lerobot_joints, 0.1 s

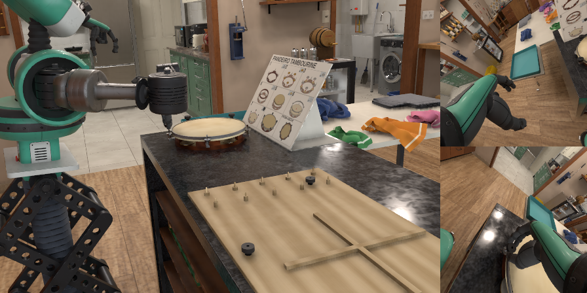R joints 90 45 -86 119 85 -55 2, 404 4 79, 2 0 -100, 31 95 0, 17, tips 14 31 124, 24 64 125, 6 64 125, -10 42 56, -22 41 51. L joints 132 99 -73 130 92 -107 43, 307 382 319, 3 -1 -100, -96 -28 -3, 75, tips 15 -2 124, 24 -92 125, 7 -92 125, -10 -40 66, -21 -39 60. Torso joints 280. Base. Camera -96 -1372 444, 43 85 -30, 88 -47 -6
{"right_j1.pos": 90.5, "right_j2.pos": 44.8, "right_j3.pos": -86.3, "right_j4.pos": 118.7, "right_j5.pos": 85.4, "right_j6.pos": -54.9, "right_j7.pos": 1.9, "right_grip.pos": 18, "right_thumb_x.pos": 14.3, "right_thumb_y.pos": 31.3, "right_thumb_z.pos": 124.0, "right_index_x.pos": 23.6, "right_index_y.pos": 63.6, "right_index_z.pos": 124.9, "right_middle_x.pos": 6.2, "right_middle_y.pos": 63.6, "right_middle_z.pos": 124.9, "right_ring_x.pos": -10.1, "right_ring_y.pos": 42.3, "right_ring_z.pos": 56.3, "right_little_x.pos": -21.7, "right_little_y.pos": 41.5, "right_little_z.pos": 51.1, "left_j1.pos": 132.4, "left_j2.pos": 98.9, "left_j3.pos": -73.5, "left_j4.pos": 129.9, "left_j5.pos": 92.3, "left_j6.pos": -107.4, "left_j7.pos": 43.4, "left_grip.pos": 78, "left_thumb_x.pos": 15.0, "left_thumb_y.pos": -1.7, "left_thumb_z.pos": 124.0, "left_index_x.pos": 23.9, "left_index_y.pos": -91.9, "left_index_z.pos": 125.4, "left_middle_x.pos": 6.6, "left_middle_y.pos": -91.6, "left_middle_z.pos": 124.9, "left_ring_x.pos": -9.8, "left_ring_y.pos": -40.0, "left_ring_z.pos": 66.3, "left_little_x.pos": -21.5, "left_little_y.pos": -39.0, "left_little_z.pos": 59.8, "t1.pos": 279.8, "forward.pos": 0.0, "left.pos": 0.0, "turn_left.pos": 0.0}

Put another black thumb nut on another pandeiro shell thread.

{"right_j1.pos": 89.9, "right_j2.pos": 44.8, "right_j3.pos": -86.6, "right_j4.pos": 118.6, "right_j5.pos": 84.7, "right_j6.pos": -54.5, "right_j7.pos": 1.8, "right_grip.pos": 3, "right_thumb_x.pos": 15.0, "right_thumb_y.pos": 41.1, "right_thumb_z.pos": 121.2, "right_index_x.pos": 22.7, "right_index_y.pos": 59.2, "right_index_z.pos": 123.5, "right_middle_x.pos": 6.5, "right_middle_y.pos": 59.1, "right_middle_z.pos": 122.8, "right_ring_x.pos": -10.6, "right_ring_y.pos": 41.8, "right_ring_z.pos": 56.7, "right_little_x.pos": -21.0, "right_little_y.pos": 40.6, "right_little_z.pos": 51.8, "left_j1.pos": 132.4, "left_j2.pos": 98.8, "left_j3.pos": -73.5, "left_j4.pos": 129.9, "left_j5.pos": 92.3, "left_j6.pos": -107.4, "left_j7.pos": 43.4, "left_grip.pos": 78, "left_thumb_x.pos": 15.0, "left_thumb_y.pos": -1.8, "left_thumb_z.pos": 124.1, "left_index_x.pos": 23.8, "left_index_y.pos": -91.3, "left_index_z.pos": 125.3, "left_middle_x.pos": 6.6, "left_middle_y.pos": -91.6, "left_middle_z.pos": 124.9, "left_ring_x.pos": -9.8, "left_ring_y.pos": -40.0, "left_ring_z.pos": 66.4, "left_little_x.pos": -21.3, "left_little_y.pos": -39.1, "left_little_z.pos": 59.9, "t1.pos": 279.8, "forward.pos": 0.0, "left.pos": -0.1, "turn_left.pos": 0.0}
